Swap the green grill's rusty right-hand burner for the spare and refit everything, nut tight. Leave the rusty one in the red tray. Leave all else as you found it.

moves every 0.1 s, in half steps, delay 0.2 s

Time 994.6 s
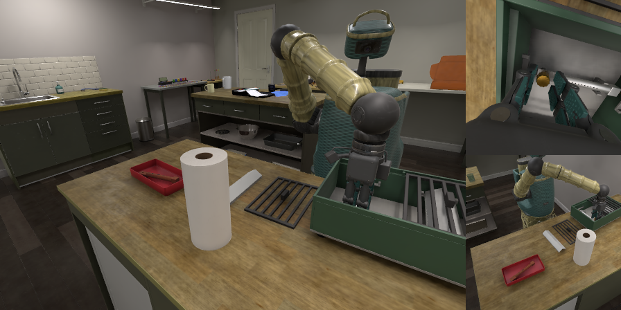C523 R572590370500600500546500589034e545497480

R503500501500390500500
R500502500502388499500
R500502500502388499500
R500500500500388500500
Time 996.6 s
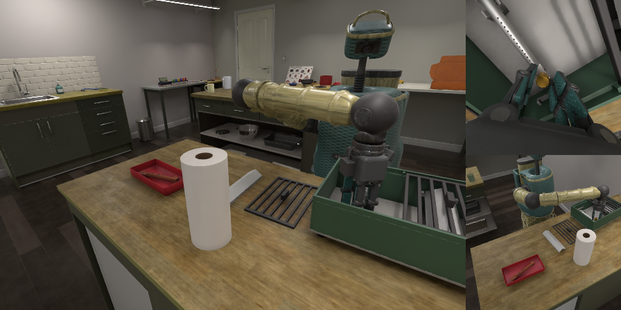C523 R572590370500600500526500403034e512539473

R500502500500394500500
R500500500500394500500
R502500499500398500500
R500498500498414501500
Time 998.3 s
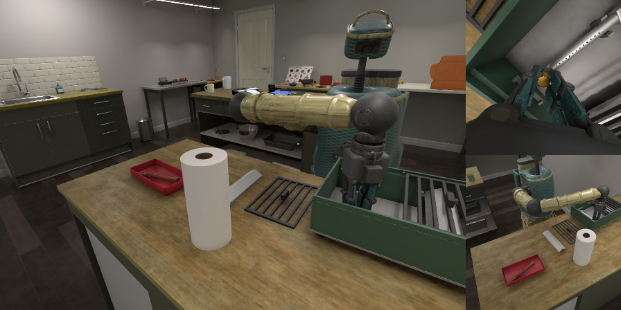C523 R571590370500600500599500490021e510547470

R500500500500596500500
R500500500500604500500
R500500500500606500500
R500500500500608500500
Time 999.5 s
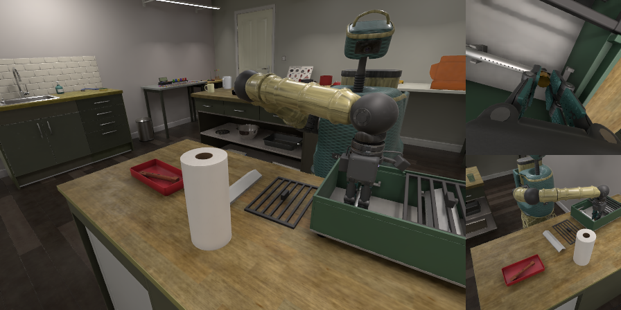C523 R572590370500600500423500437021e517528475

R500500500500608500500
R500500500500610500500
R500500500500612500500
R500500500500612500500
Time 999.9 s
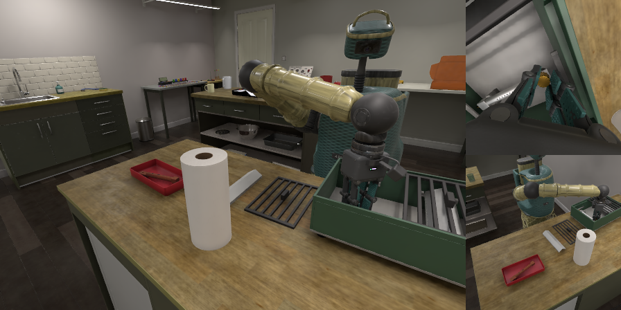C523 R572590370500600500401500512021e522519477

R500500500500612500500
R500500500500612500500
R499500498500612500500
R499500498500610500500
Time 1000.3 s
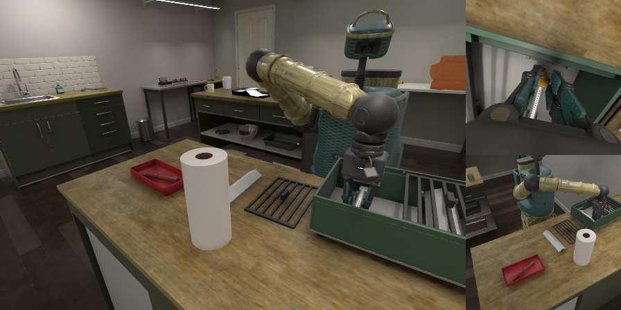C523 R572590370500600500434500575021e529510479

R499500498500610500500
R499500498500612500500
R499500498500612500500
R499500498500602500500
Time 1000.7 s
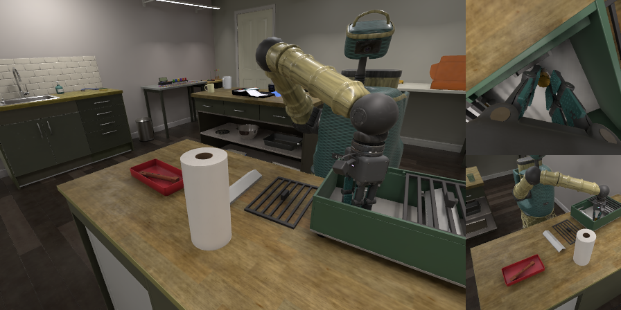C523 R572590370501600500511500599021e539502480

R499500498501580502500
R499500498501552502500
R499500498501524502500
hold
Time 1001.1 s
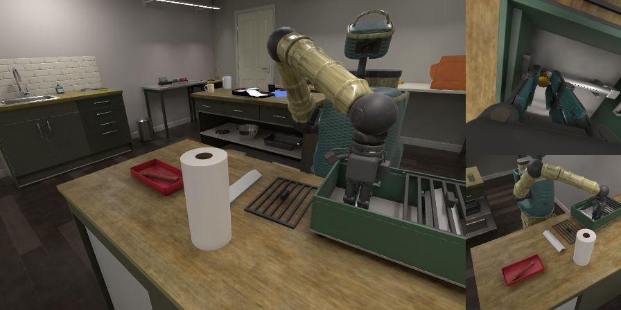C523 R572590370501600500567499574021e548496480

hold
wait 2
R499500498500498500512
R500500500
hold
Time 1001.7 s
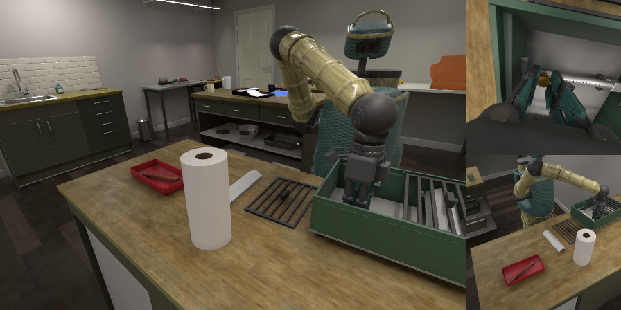C523 R572590370501600500568499574022e548495480

hold
R502498499501488502500
R500498500501466502500
R500500500500440500500
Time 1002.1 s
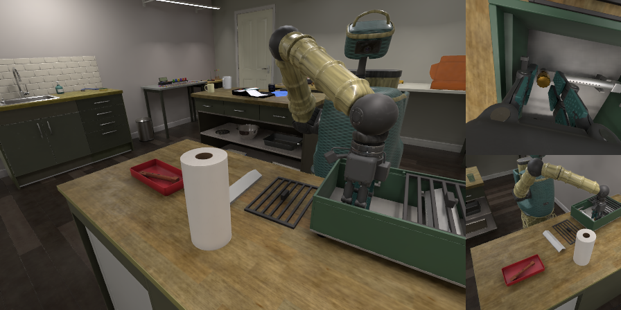C523 R572590370500600501562500578033e548496480

R498502501500416500500
R500502500500400500500
R503500501500396500500
R503500501500396500500
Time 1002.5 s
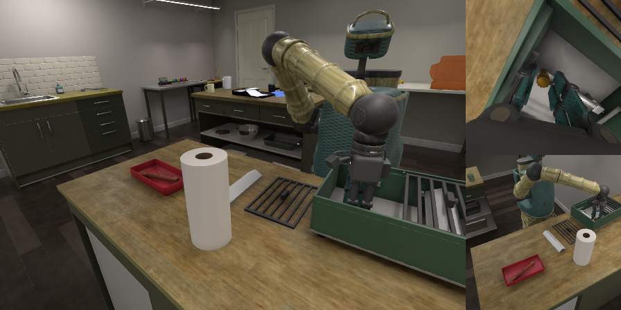C523 R572590370500600500503500600033e539502480

R500500500500394500500
R500500500500394500500
R500500500502396499500
R501500502500396500500
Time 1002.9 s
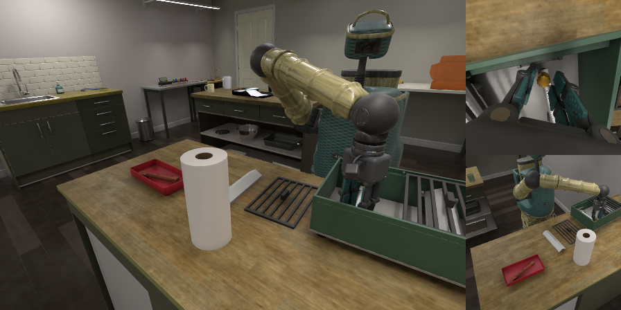C523 R572590370500600500439500579033e529511479

R500500500500394500500
R500500500500394500500
R502502499500396500500
R502502499500396500500
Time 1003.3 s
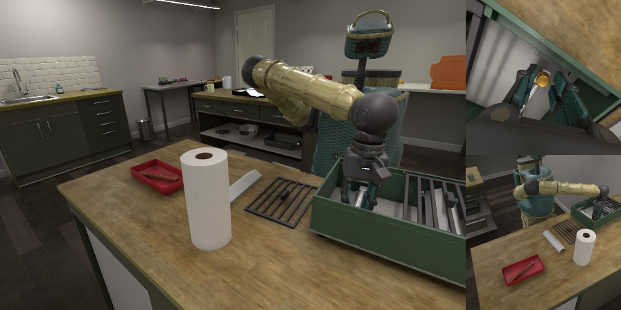C523 R572590370500600500400500504033e521520477

R500500500500396500500
R500500500500394500500
R501500502501394502500
R503500501500396500500
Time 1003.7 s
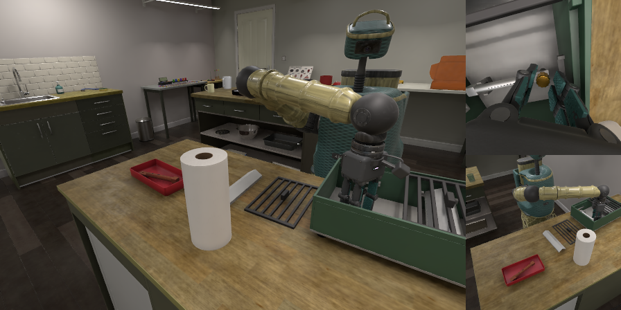C523 R572590370500600500420500440033e516529475

R502500499500396500500
R500500500500394500500
R500500500500394500500
R500500500500396500500
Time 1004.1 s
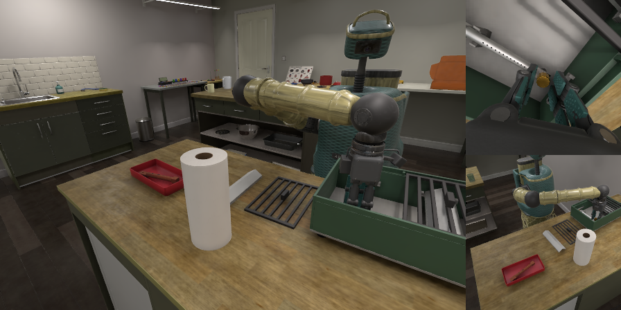C523 R572590370500600500496500400033e513536473

R500500500500396500500
R501500502500394500500
R500500500499394503500
R500500500500396500500
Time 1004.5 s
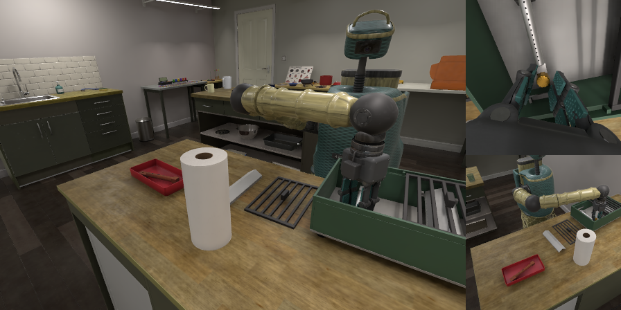C523 R572590370501600500560499420033e511543472

R502500499500396500500
R500500500500404500500
R501500502500424500500
R500500500500452500500
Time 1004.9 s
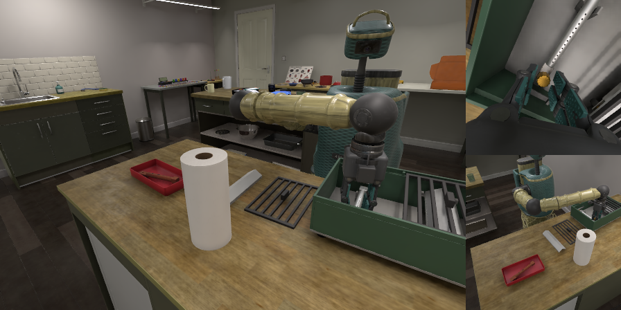C523 R571590370501600500598499483033e510548471

R502500499500478500500
hold
hold
hold
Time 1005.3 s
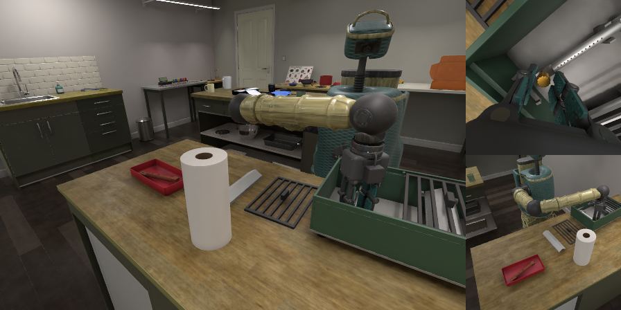C523 R572590370501600500600499505033e510549470

hold
R500500500500500500467
hold
hold
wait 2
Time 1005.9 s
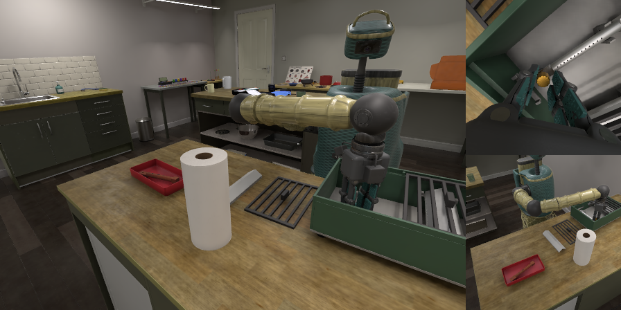C523 R571590370501600500600499505021e510549470

hold
R502500499500510500500
R502500499500534500500
R502500499500560500500
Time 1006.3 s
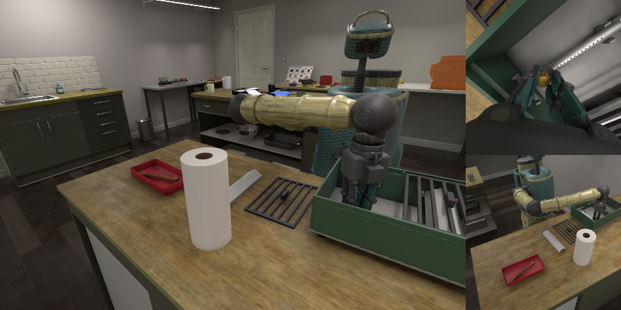C523 R571590370501600500600499502021e510549470

R502500499500584500500
R502500499500600500500
R502500499500606500500
R502500499500604500500
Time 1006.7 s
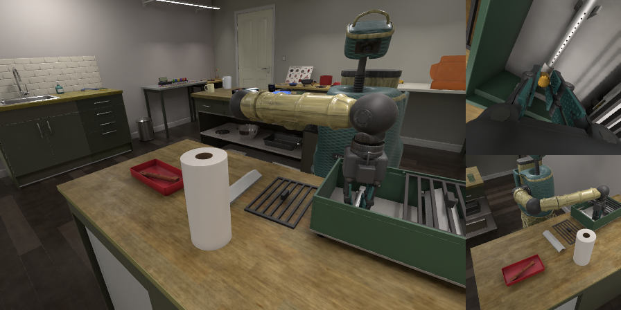C523 R571590370500600500579499439021e511545471

R502500499500604500500
R502500499500606500500
R502500499500606500500
R502500499500606500500
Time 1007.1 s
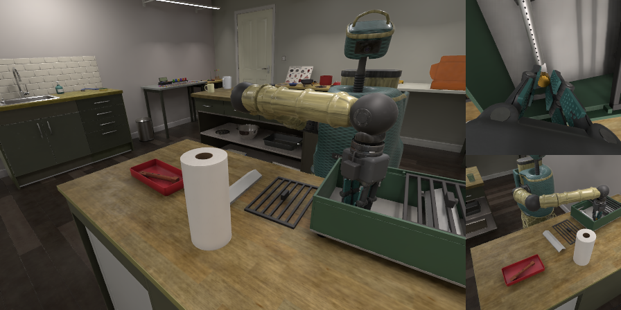C523 R571590370500600499523499403021e512538473

R502500499500606500500
R502500499500604500500
R502500499500604500500
R502500499502606499500e517472503
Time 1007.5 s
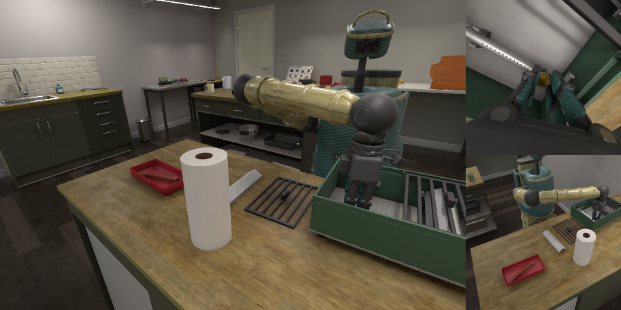C523 R572590370500600499448499415021e515531475

R502500499502606499500
R502500499500604500500
R502500499500604500500
R502500499500606500500
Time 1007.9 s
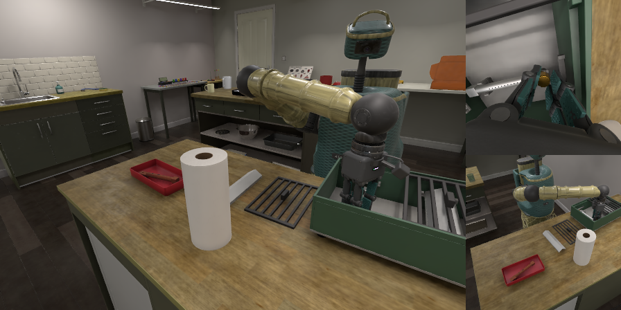C523 R572590370500600500403500476021e519524476

R502500499500606500500
R501500497500606500500
R501500497500604500500
R501500497500604500500
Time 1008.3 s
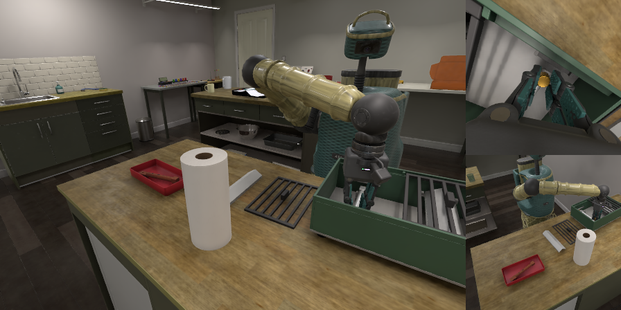C523 R572590370500600500420500560021e525515477

R501500497500606500500
R499500498500606500500
R500502500498604501500
R500502500498604501500
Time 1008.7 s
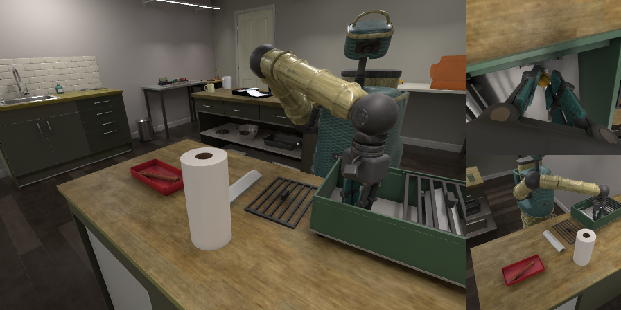C523 R572590370501600501476500597021e533507479

R499502498500606500500
R499502498501596502500
R499500498501574502500
R499500498501548502500
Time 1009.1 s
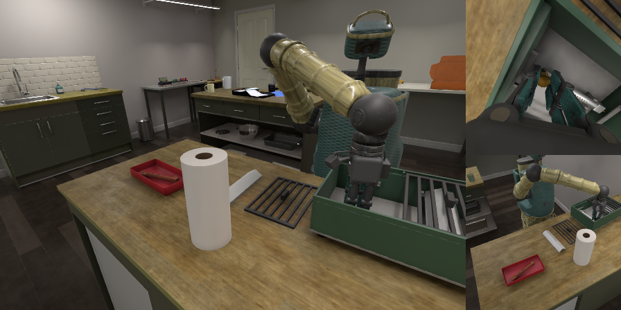C523 R572590370501600500549499587021e543499480

R500500500500522500500
hold
hold
hold
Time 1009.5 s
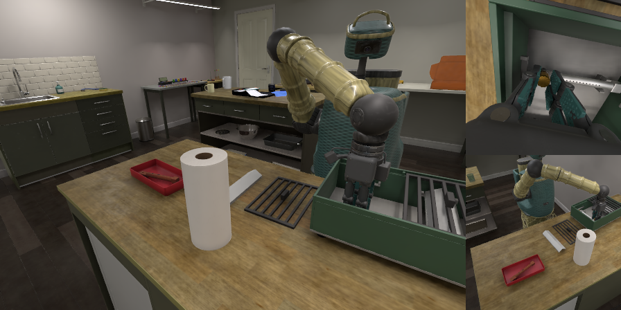C523 R572590370501600500567499574021e546496480

hold
R500500500501500502513
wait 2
R500502500
R500500500500490500500
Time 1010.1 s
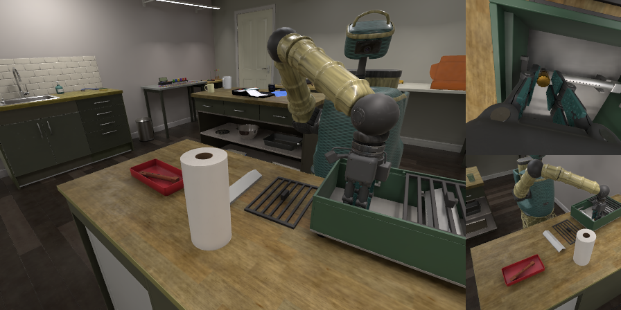C523 R572590370500600501567500574034e547496480

R500500500500466500500
R500500500500440500500e471516500
R500500500500416500500
R503500501500400500500
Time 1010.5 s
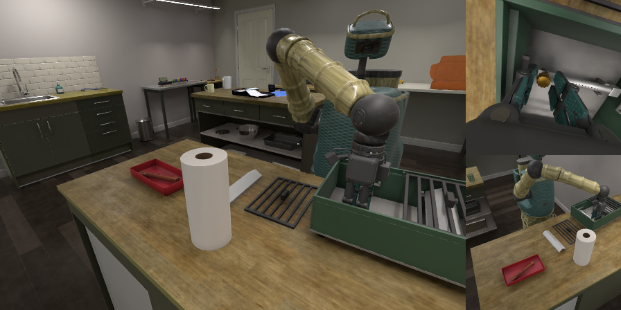C523 R572590370500600501553500585034e543499480

R500500500500396500500
R498500501500396500500
R500500500500396500500
R502500499502394499500
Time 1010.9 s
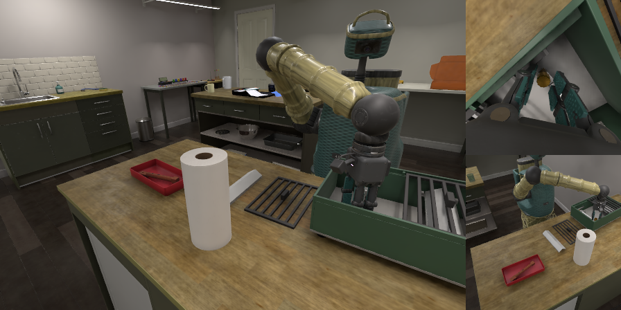C523 R572590370500600500474500597034e532507479

R502500499502394499500
R500500500500396500500
R501500502500396500500
R501500502500394500500
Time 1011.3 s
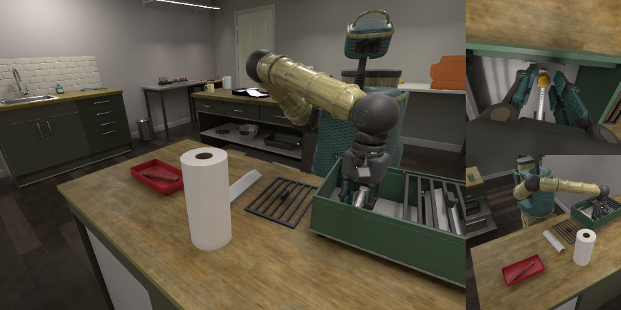C523 R572590370500600500413500550034e524516477

R500502500500394500500
R500500500500396500500
R500500500500396500500
R502500499500394500500
